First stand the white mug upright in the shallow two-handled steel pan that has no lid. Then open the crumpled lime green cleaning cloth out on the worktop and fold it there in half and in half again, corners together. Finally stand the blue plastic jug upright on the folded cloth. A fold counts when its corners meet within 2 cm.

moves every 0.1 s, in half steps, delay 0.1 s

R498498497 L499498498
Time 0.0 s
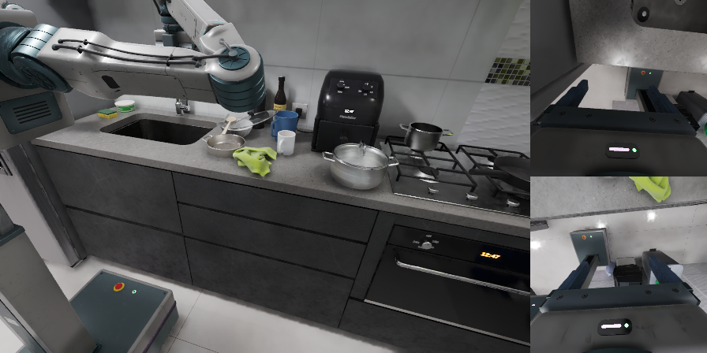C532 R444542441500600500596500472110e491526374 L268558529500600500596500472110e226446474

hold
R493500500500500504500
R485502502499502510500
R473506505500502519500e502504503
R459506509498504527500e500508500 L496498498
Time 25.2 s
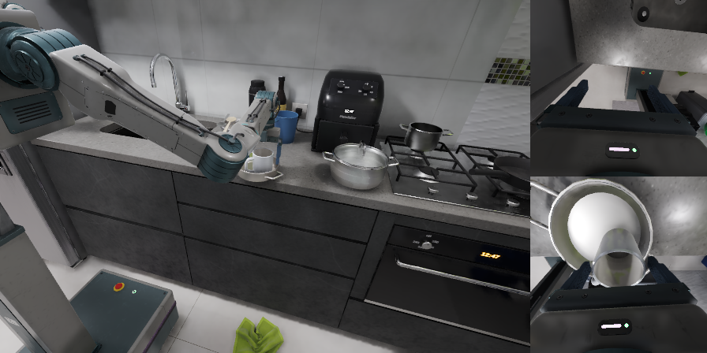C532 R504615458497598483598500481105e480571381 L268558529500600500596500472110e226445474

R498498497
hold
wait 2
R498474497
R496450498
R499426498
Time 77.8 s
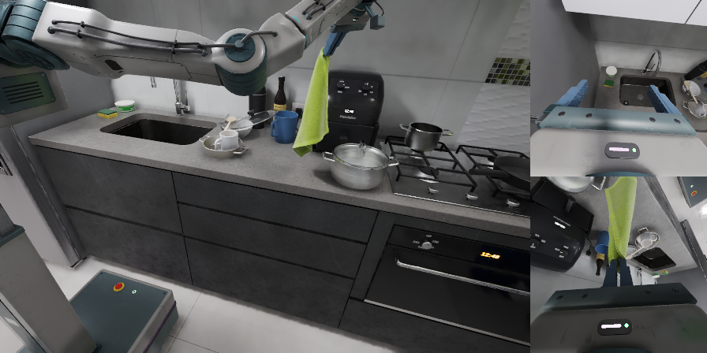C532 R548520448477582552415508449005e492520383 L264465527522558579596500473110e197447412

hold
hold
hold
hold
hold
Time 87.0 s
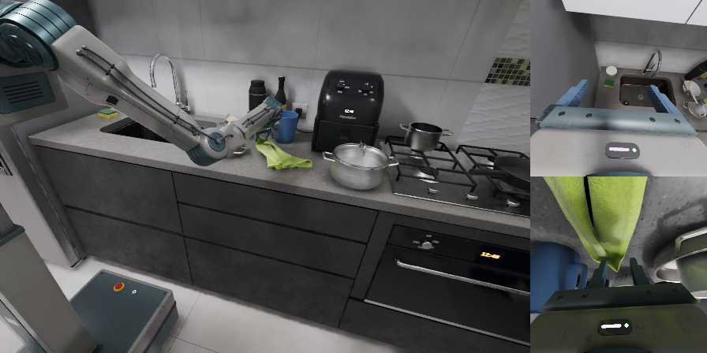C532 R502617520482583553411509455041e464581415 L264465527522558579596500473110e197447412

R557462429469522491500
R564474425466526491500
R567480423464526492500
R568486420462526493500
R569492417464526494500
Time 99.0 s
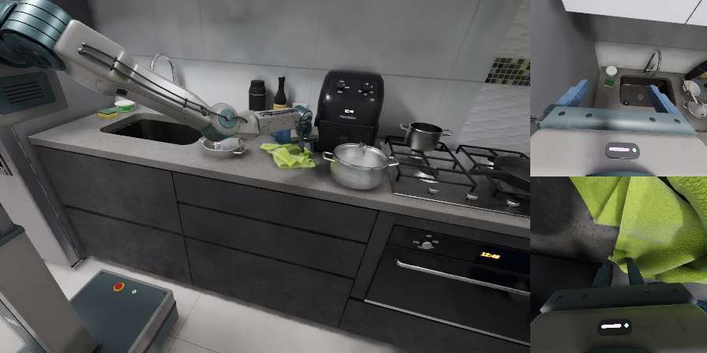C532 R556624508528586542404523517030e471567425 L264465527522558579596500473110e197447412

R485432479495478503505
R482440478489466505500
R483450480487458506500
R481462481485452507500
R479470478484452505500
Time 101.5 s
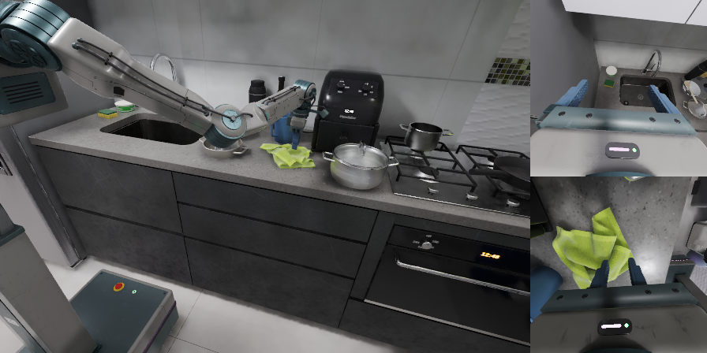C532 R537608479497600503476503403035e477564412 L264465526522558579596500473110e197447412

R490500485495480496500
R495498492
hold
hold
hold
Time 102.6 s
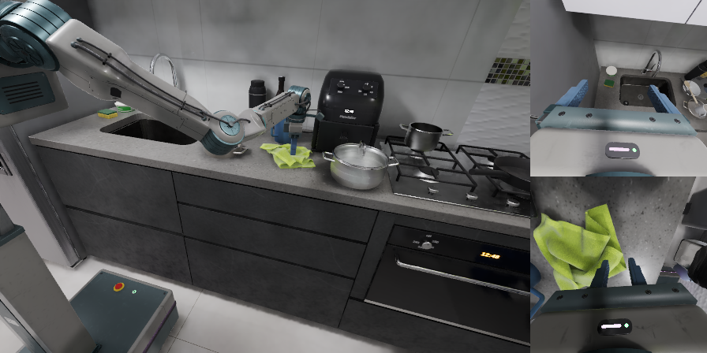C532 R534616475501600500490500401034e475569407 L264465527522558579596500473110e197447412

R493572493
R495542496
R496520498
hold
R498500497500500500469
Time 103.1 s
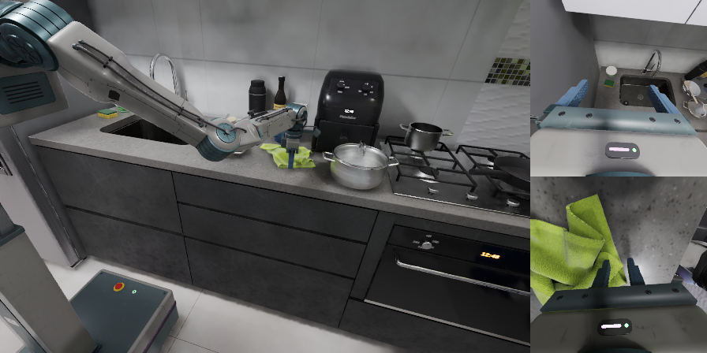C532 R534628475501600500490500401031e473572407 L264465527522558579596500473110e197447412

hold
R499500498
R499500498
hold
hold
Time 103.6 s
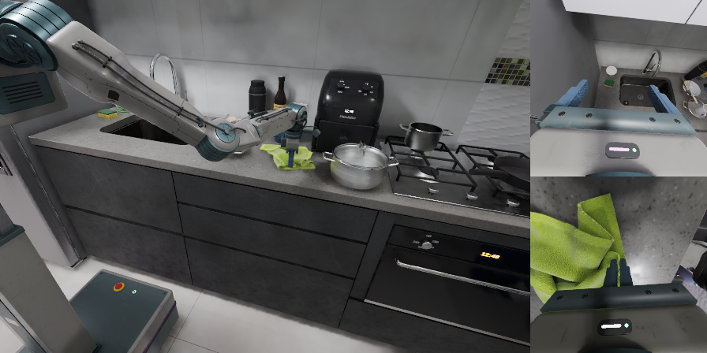C532 R533628475501600501490501401004e473572407 L264465527522558579596500473110e197447412

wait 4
R493474497498504501500
R486448497498506501500
R479414497500508500500
R472392496500510500500
R466380495500512500500
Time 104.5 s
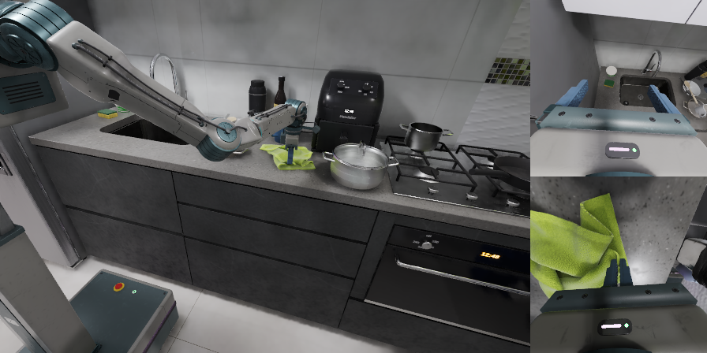C532 R532622475500600500487500401004e474571405 L264465527522558579596500473110e197447412

R461376494500512500500
R451380490500512500500
R440386488500512500500
R426396483501514502500
R412410477499514503500
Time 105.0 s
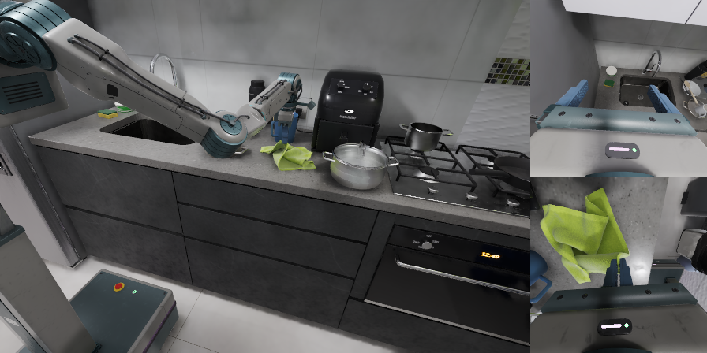C532 R524600474501600500479500402004e479563397 L264465527522558579596500473110e197447412

R400438473499514503500
R393470468499514503500
R398512469501514502500
R408550470501514502500
R422576473501514502500
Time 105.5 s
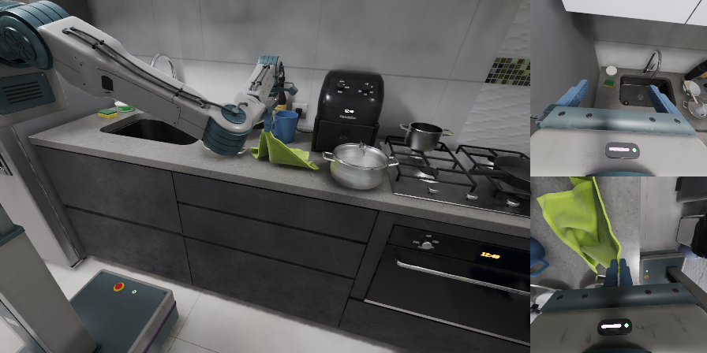C532 R504590469501600500469500405004e483554382 L264465526522558579596500473110e197447412

R433590476501514502500
R441594478500512500500
R447594479500512500500
R452590480500510500500
R458584482500510500500
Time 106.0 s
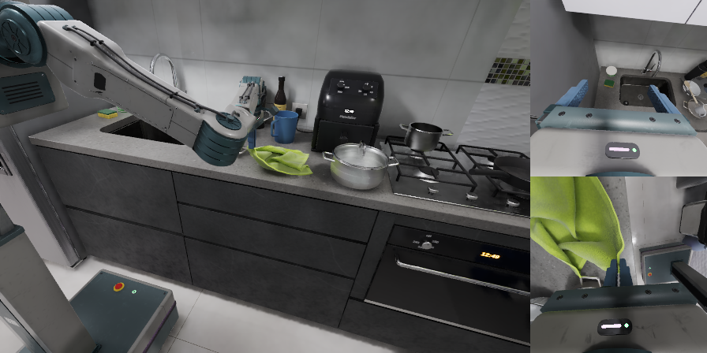C532 R493606465501600500462500408004e480558375 L264465527522558579596500473110e197447412

R464578484500508500500
R468572487500508500500
R475566490500506500500
R479556489500506500500
R486538492
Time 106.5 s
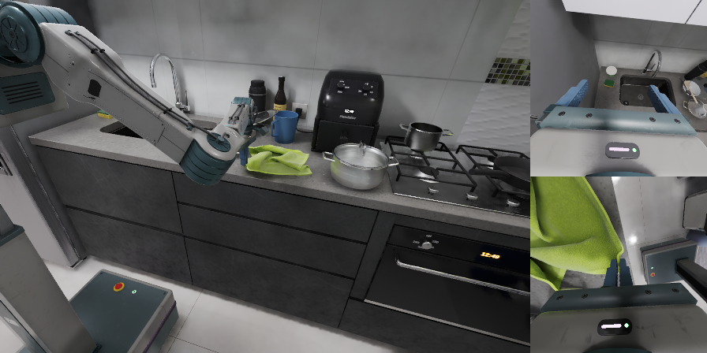C532 R486623462501600500456500410004e472570372 L264465527522558579596500473110e197447412

hold
hold
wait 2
R499498498
R499498498500500500536
hold
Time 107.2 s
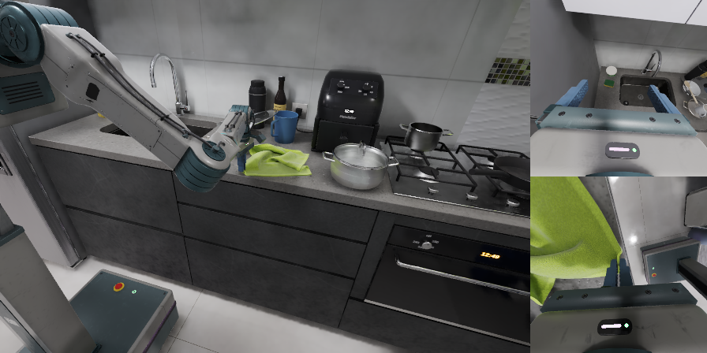C532 R485627461501600500455500411004e470572372 L264465527522558579596500473110e197447412

hold
hold
hold
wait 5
R499494498
R499476498
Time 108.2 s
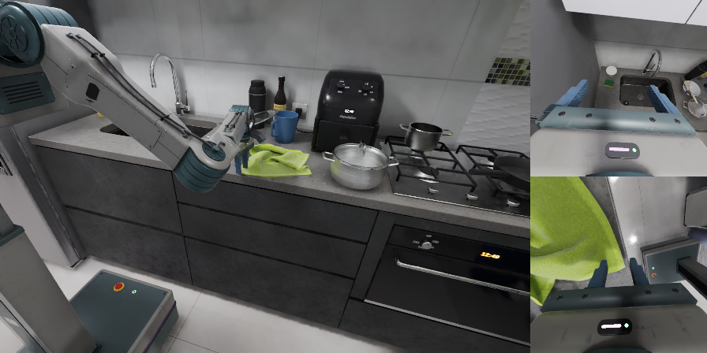C532 R485627461501600500455500411040e470572372 L264465527522558579596500473110e197447412

R503454498
R527438497499502498500
R556432498499502494497
R589442499496504490500
R615454499495504489500
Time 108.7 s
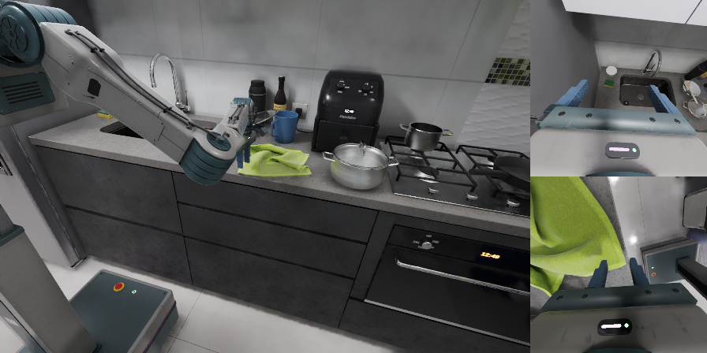C532 R489618461502600499455500411040e476563373 L264465527522558579596500473110e197447412

R631468498493504488497
R640476498493504485500
R640482498493504485500
R642488497492504484500
R640496498492504484500
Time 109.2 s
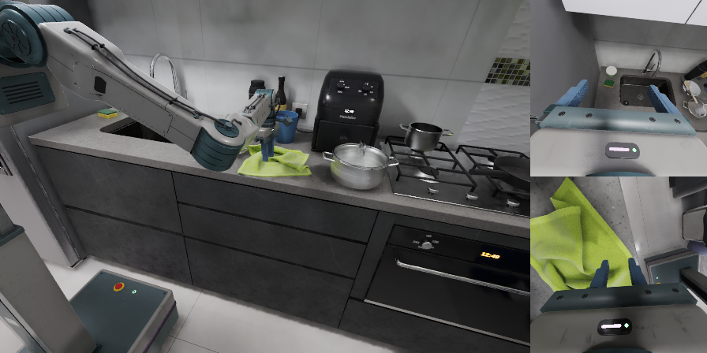C532 R513613461509599495452500412035e479561378 L264465527522558579596500473110e197447412

R641504499490504485500
R639510500492506486500
R635514501492504486500
R616514501494504487500
R590512501495502489500
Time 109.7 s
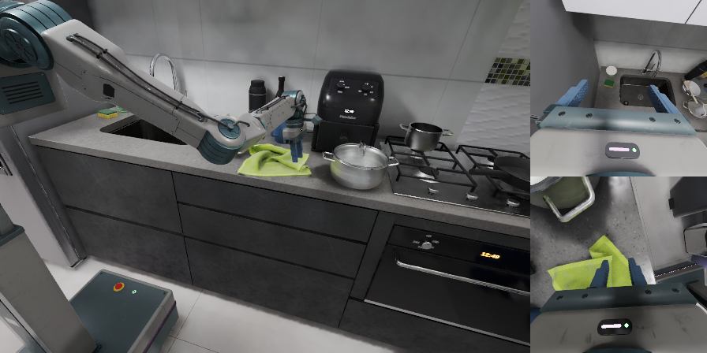C532 R543614461518598489449500414035e478566398 L264465527522558579596500473110e197447412

R557504500496502490500
R528500499
hold
hold
hold
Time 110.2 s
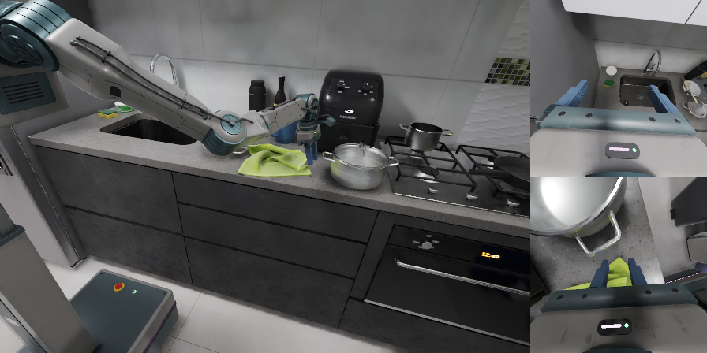C532 R553615461522597487448500415035e477565404 L264465526522558579596500473110e197447412

hold
R494514499500506500497
R493532500500512500495
R490552499500518500500
R490562499500520500500
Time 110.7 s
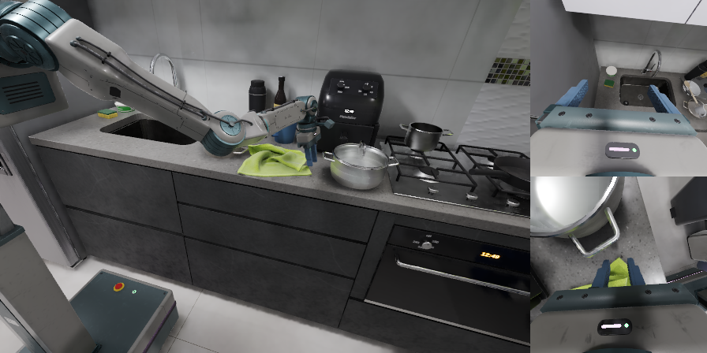C532 R553618462522597486445500416030e477566405 L264465527522558579596500473110e197447412

R492560498500516500500
R493550500
R497530499
R497514499
hold
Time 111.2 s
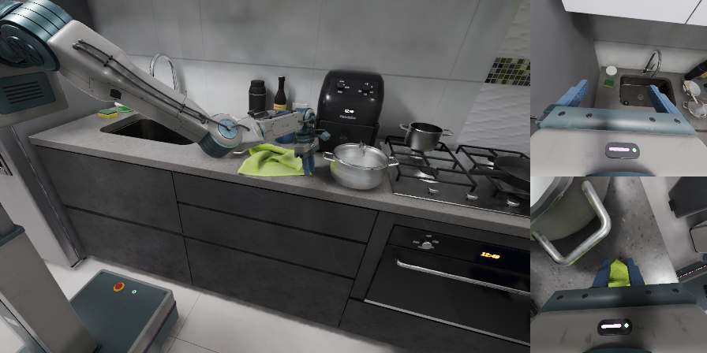C532 R552629462521597484438500421030e474569409 L264465527522558579596500473110e197447412

R497500499500500500490
R499500498500500500490
R499500498500500500490
hold
hold
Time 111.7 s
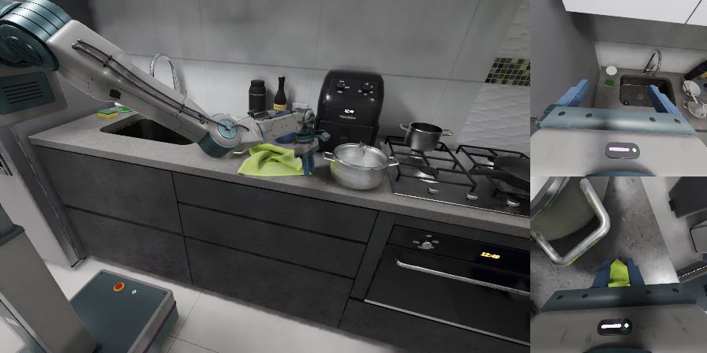C532 R552629462521597484438500421023e474570409 L264465526522558579596500473110e197447412

R499498498500500500490
R499500498500500500490
R499500498500500500490
hold
R499498498500500500494
R499500498500500500495
hold
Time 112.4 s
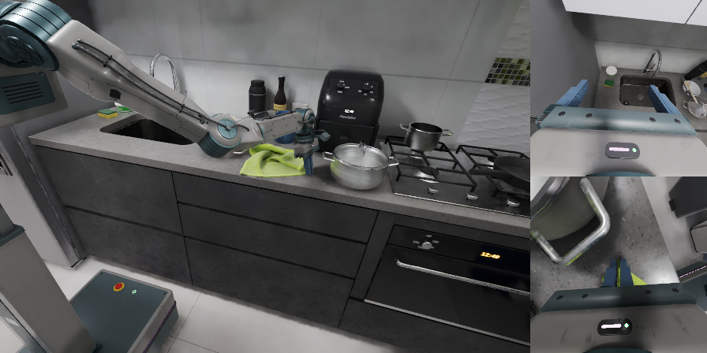C532 R552629462521596484438500421005e474570409 L264465527522558579596500473110e197447412

hold
hold
R499500498500500500490
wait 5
R491474501503500501500
R485448502504502502500
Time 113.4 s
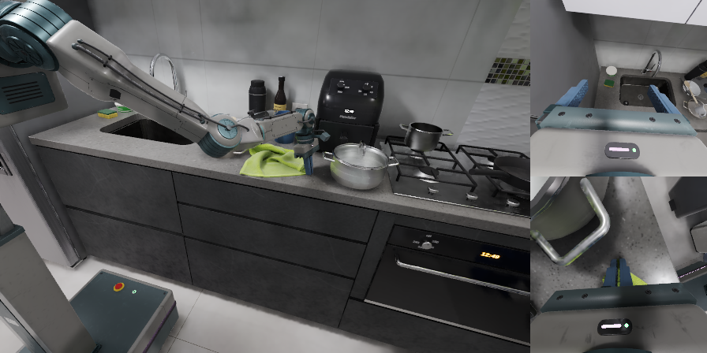C532 R551629462521596484438500421004e474570409 L264465527522558579596500473110e197447412

R477414505506502501500
R468392506508504502500
R463378504508504502500
R459374502509504504500
R457374496509504504500
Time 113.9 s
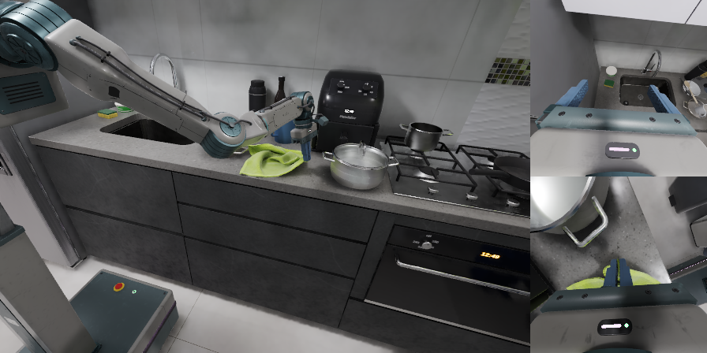C532 R546609463520597488436504423004e478564400 L264465526522558579596500473110e197447412

R461382487511504503500
R470416467513506501500
R484460448515506502500
R500512439514506503500
R514552439513504501500
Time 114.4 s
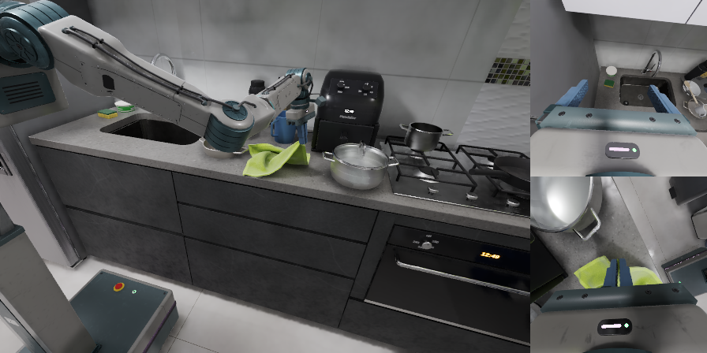C532 R541595458519598495434509425004e484554386 L264466527522558579596500473110e197447412

R522576441511504503500
R529588444510504501500
R528588450509504499500
R525586454509504499500
R521578458508504497500
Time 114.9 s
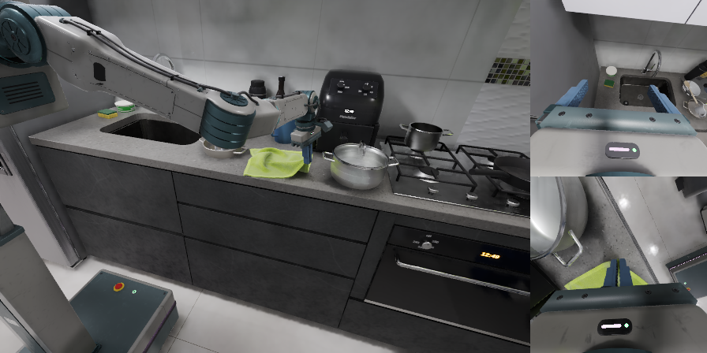C532 R546611448518598501432513428004e485546374 L264465527522558579596500473110e197447412

R519572462508504497500 L495498496
R514566470
R511556476506502499500
R507538484
hold
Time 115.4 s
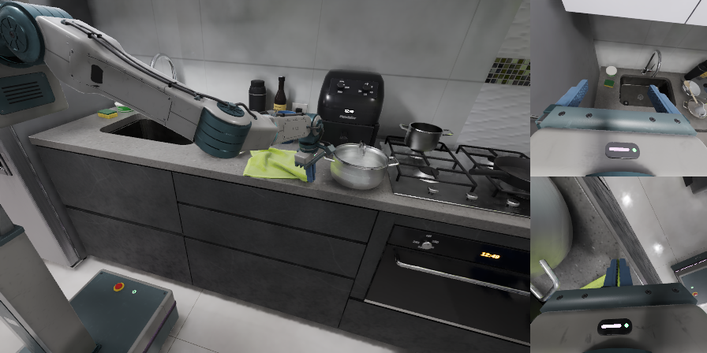C532 R550625441518598506431517430004e482550371 L264465526522558579596500473110e197447412

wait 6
R497496499
hold
hold
R497494499500500500536
hold
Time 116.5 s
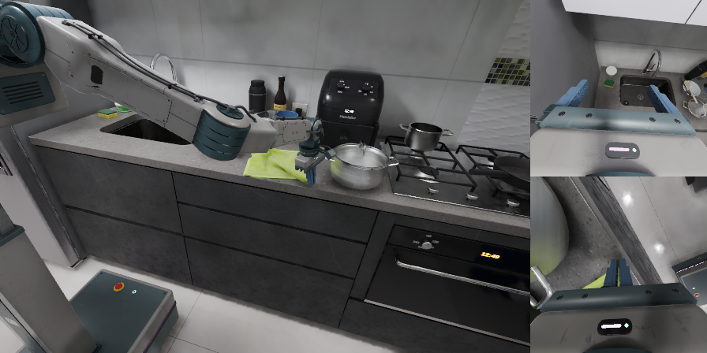C532 R550627441519598506431518430004e482551371 L264465527522558579596500473110e197447412

hold
hold
hold
hold
hold
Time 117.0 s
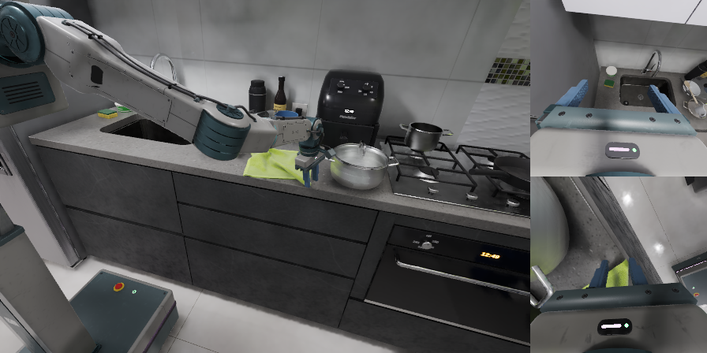C532 R550626441518598506431517430040e482551371 L264465527522558579596500473110e197447412

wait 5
R496484498
R495462496
R489444502499494498500
R480438513499482498500
R472446527496468498500
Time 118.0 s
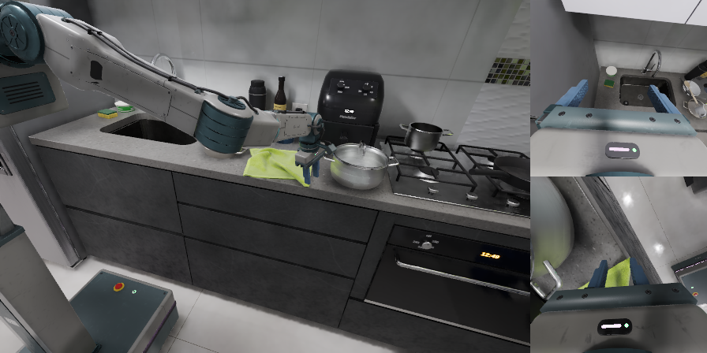C532 R549621441519598506432518429040e483547370 L264465527522558579596500473110e197447412

R467462537494458499500
R465476543494454499500
R465486546493452497500
R466488547495452496497
R466488544495450496500
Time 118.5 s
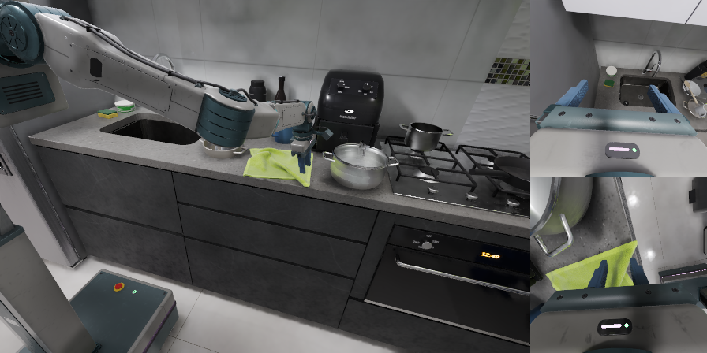C532 R543615449518598508455515412040e485544370 L264465527522558579596500473110e197447412

R466488544495450496500
R465488546495450496500
R465488546495452496500
R466488547497452495500
R465488546497452495500
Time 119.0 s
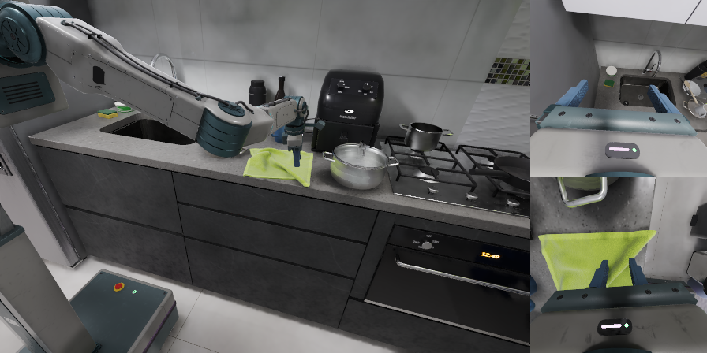C532 R537614458518598510487513402037e483550373 L264465526522558579596500473110e197447412

R465488546496450493500
R465488546496450493500
R465488546497450492500
R465488546499452494497
R465488546499452494500
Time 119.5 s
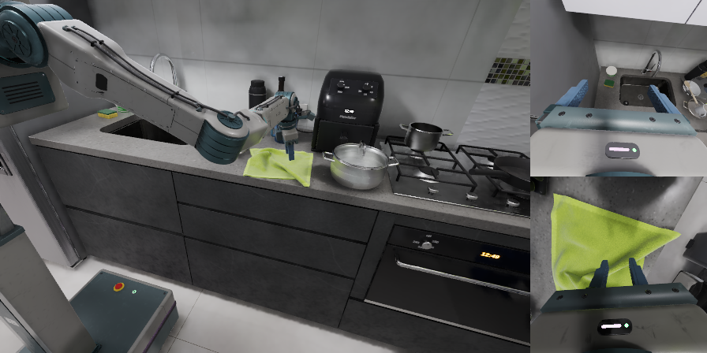C532 R530612467518597514521510403037e481557378 L264465527522558579596500473110e197447412

R466490547499452494500
R465492546499450494500
R464494548500450493500
R463496547500450493500
R463498547501452494500
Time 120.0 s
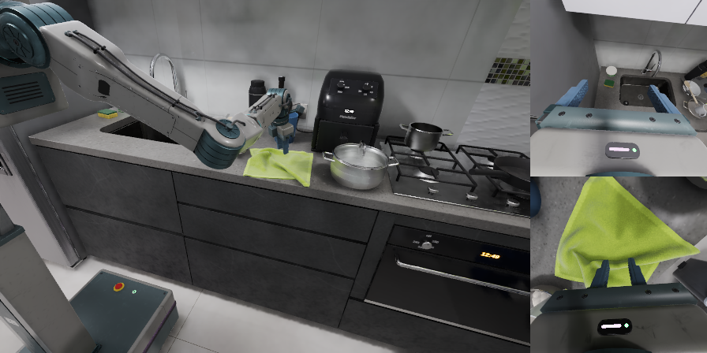C532 R523611478516597519555508417034e478565385 L264465527522558579596500473110e197447412

R464500544501452494500
R462502545503452493500
R462502545503450493500
R462502545503450493500
R463502547503450493500
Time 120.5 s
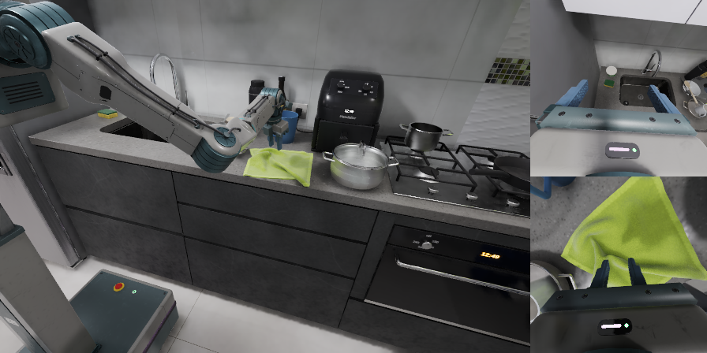C532 R517612486513596525578506437034e475569389 L264465527522558579596500473110e197447412

R462504545503452493500
R462504545503452493500
R462502545504452495500
R461504543504452495500
R462502545504452495500
